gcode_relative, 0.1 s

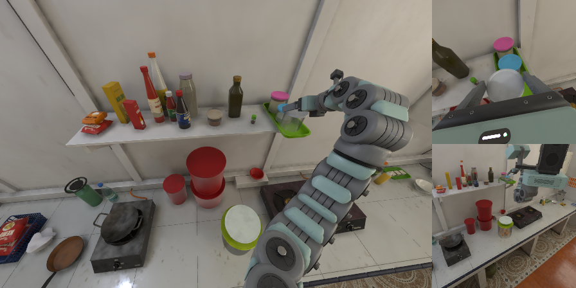R 359 -716 939, 53 -58 -61, -74 -67 -1, 97. Base. Camera 273 -64 1253, 47 -56 -68, -77 -64 0

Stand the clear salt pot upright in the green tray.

G91 G1 X-4.2 Y-7.6 Z-1.4 A0.0 B0.2 C-0.7 S88.9
